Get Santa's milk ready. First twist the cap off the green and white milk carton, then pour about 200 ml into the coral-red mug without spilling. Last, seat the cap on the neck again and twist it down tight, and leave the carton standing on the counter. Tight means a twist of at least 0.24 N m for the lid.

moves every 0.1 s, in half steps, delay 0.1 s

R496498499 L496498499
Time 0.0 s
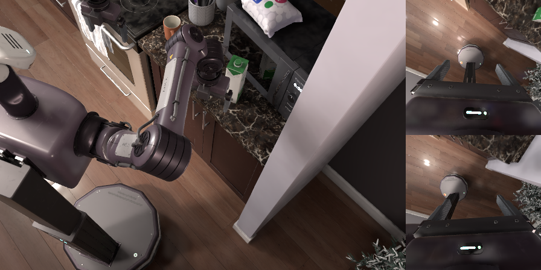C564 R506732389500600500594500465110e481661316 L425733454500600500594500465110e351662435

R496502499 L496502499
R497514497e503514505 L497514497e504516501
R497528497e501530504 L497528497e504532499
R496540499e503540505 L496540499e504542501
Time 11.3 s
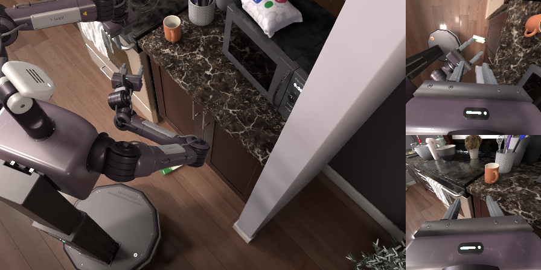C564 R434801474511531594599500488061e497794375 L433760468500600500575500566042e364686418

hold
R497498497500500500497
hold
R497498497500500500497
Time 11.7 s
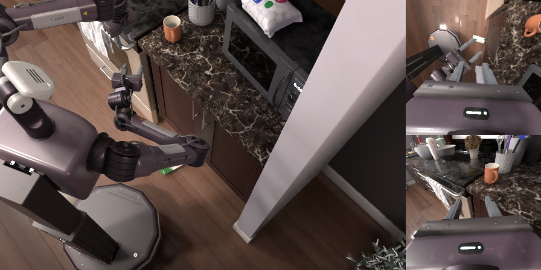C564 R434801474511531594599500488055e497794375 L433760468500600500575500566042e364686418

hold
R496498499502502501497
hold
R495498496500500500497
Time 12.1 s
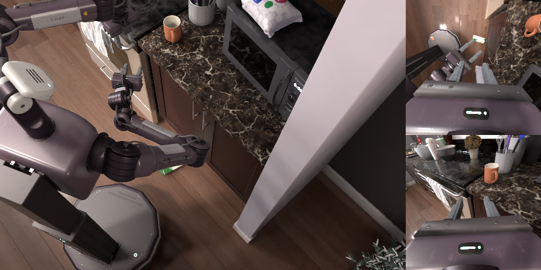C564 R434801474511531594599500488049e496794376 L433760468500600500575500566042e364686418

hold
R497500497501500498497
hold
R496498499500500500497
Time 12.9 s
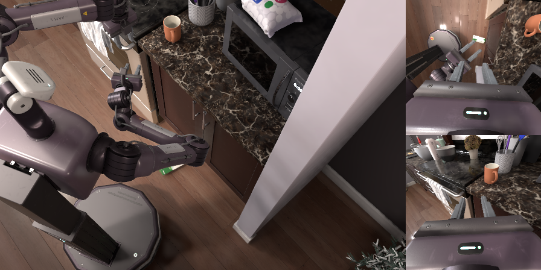C564 R434801474511531594599500488037e496794376 L433760468500600500575500566042e364686418

L499526496
R497498497500500500497 L499524498
L499518498500500500494
R495498496500500500497 L499512498
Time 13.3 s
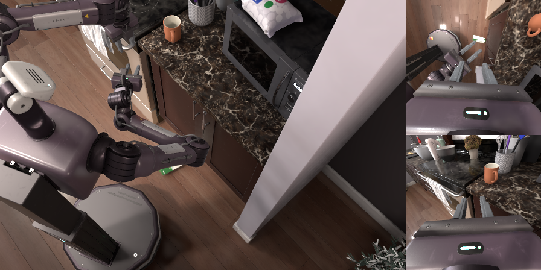C564 R434801474511531594599500488031e496794376 L433765468500600500575500566042e364687420

L497508497
R497498497501500498497
hold
R496498499500500500497 L498498499501500498494
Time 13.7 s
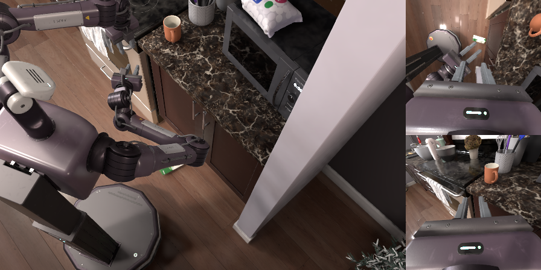C564 R434801474511531594599500488025e496794376 L433767468499600500575500566036e364687421

hold
R497500497500500500497 L497500497500500500494
hold
R497498497500500500497 L497498497500500500494
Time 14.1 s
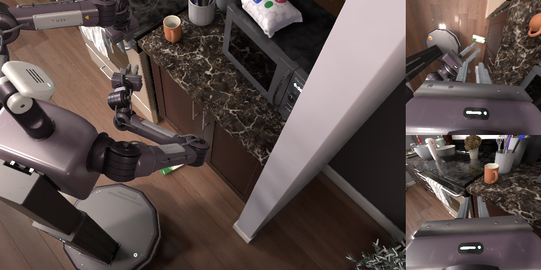C564 R434801474511531594599500488019e496794376 L434767468500600500575500566024e364687421

hold
R497498497500500500497 L498498499500500500494
hold
R495500496500500500497 L496500499500500500496
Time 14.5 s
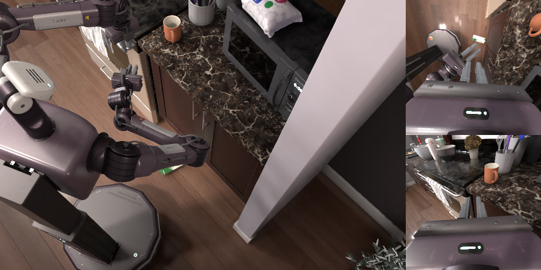C564 R434801474511531594599500488013e497794375 L434767468500600500575500566012e364687421

hold
R496498499501500498497 L497498497500500500497
hold
R497498497500500500497
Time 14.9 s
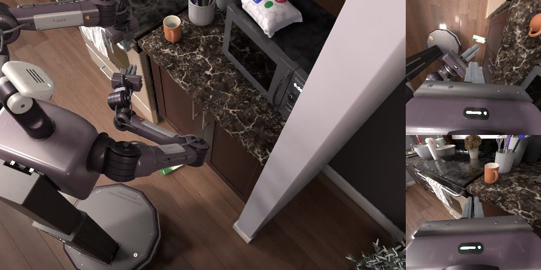C564 R434801474511531594599500488004e496794376 L434767468499600500575500566000e364688421

hold
Re507490506
Re518466519
Re522448527
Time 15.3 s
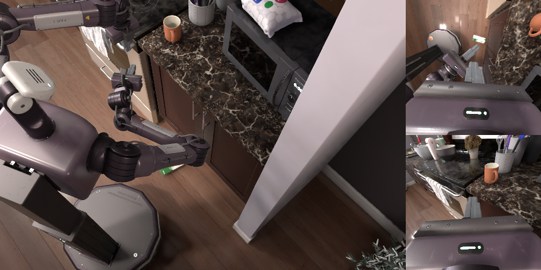C564 R434801474511531594599500488000e497793376 L434767468499600500575500566000e364688421

R496498499e522444527
Re520442524
Re517444521
Re512452518
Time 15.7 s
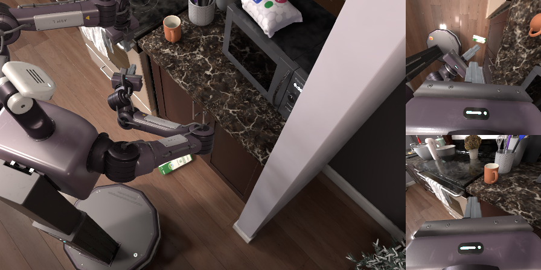C564 R434801474512531594599500488000e502780383 L434767468499600500575500566000e364688421

Re510452515
Re509452511
Re508456510
Re506460508
